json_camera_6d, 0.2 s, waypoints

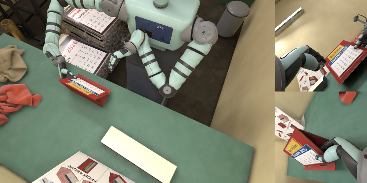R -328 -63 944, 90 39 -19, -30 88 37, 1, tips 13 32 105, 20 44 105, 3 46 105. L -128 -117 886, -49 79 36, 43 -14 89, 0, tips 11 -39 102, 18 -44 105, 3 -44 106. Base. Camera 904, 2 -44 -90
{"right": {"position": [-0.328, -0.063, 0.944], "rotation": [-0.306, 0.274, -0.912, -0.301, 0.881, 0.366], "gripper": 0.001, "thumb": [0.013, 0.032, 0.105], "index": [0.020, 0.044, 0.105], "middle": [0.003, 0.046, 0.105]}, "left": {"position": [-0.128, -0.117, 0.886], "rotation": [-0.759, -0.592, 0.272, 0.429, -0.139, 0.893], "gripper": 0.000, "thumb": [0.011, -0.039, 0.102], "index": [0.018, -0.044, 0.105], "middle": [0.003, -0.044, 0.106]}, "base": [0.000, 0.000, 0.000]}

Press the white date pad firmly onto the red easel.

{"right": {"position": [-0.323, -0.068, 0.952], "rotation": [-0.264, 0.165, -0.950, -0.325, 0.912, 0.249], "gripper": 0.000, "thumb": [0.016, 0.054, 0.095], "index": [0.017, 0.032, 0.099], "middle": [0.004, 0.041, 0.103]}, "left": {"position": [-0.128, -0.117, 0.886], "rotation": [-0.759, -0.592, 0.272, 0.428, -0.139, 0.893], "gripper": 0.000, "thumb": [0.011, -0.039, 0.101], "index": [0.019, -0.043, 0.105], "middle": [0.003, -0.043, 0.104]}, "base": [0.000, 0.000, 0.000]}
